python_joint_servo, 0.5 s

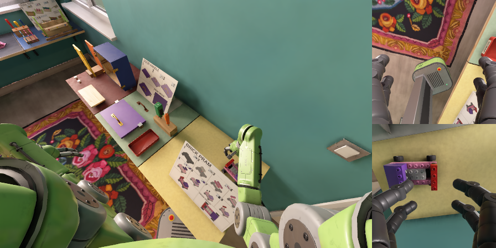R joints 7 -11 28 85 135 128 86, 436 -238 173, 0 0 -100, 74 67 1, 57, tips 19 -37 146, 18 36 147, -18 36 146, -18 -36 147. L joints 62 -23 85 47 56 -142 148, 269 551 328, 0 0 -100, 90 -44 0, 126, tips 18 74 147, 18 -74 147, -18 -74 147, -18 74 147. Torso joints 839. Base. Camera 104 7 959, 56 4 -82, 8 -100 0
right.servo_j([0.118, -0.200, 0.496, 1.490, 2.351, 2.229, 1.494])
right.gripper.move(0.057)
right.move_thumb(0.019, -0.037, 0.146)
right.move_index(0.018, 0.036, 0.147)
right.move_middle(-0.018, 0.036, 0.146)
right.move_ring(-0.018, -0.036, 0.147)
left.servo_j([1.082, -0.393, 1.485, 0.829, 0.975, -2.486, 2.578])
left.gripper.move(0.126)
left.move_thumb(0.018, 0.074, 0.147)
left.move_index(0.018, -0.074, 0.147)
left.move_middle(-0.018, -0.074, 0.147)
left.move_ring(-0.018, 0.074, 0.147)
torso.move(0.839)
base.move(0.000, 0.000, 0.000)

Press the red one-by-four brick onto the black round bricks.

right.servo_j([0.116, -0.237, 0.623, 1.507, 2.212, 2.432, 1.358])
right.gripper.move(0.070)
right.move_thumb(0.019, -0.043, 0.146)
right.move_index(0.018, 0.043, 0.147)
right.move_middle(-0.018, 0.043, 0.146)
right.move_ring(-0.018, -0.043, 0.147)
